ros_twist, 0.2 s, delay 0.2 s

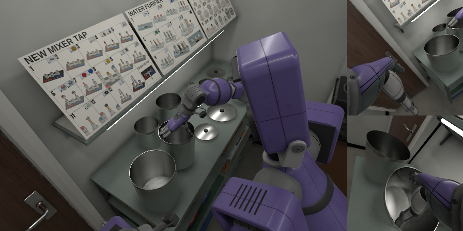R 498 -31 158, -6 -9 -99, 61 79 -11, 96, tips 12 -4 123, 22 132 105, 4 128 110, -12 129 105. L 304 408 302, 0 0 -100, -100 0 0, 96, tips 15 12 123, 21 -106 124, 4 -106 125, -13 -107 122. Base. Camera 65 436 847, 53 -54 -65, -78 -62 -11

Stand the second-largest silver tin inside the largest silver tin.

right_twist: {linear: {x: -0.019, y: -0.020, z: 0.232}, angular: {x: -0.08, y: 0.03, z: -0.03}}
right_gripper: {position: 0.096}
right_thumb: {thumb_x: 0.000, thumb_y: 0.000, thumb_z: 0.000}
right_index: {index_x: 0.000, index_y: -0.004, index_z: 0.006}
right_middle: {middle_x: 0.000, middle_y: 0.000, middle_z: 0.000}
right_ring: {ring_x: 0.000, ring_y: 0.000, ring_z: 0.000}
left_twist: {linear: {x: 0.000, y: 0.000, z: 0.000}, angular: {x: 0.00, y: 0.00, z: 0.00}}
left_gripper: {position: 0.096}
left_thumb: {thumb_x: 0.000, thumb_y: 0.000, thumb_z: 0.000}
left_index: {index_x: 0.000, index_y: 0.000, index_z: 0.000}
left_middle: {middle_x: 0.000, middle_y: 0.000, middle_z: 0.000}
left_ring: {ring_x: 0.000, ring_y: 0.000, ring_z: 0.000}
cmd_vel: {linear: {x: 0.000, y: 0.000}, angular: {z: 0.00}}
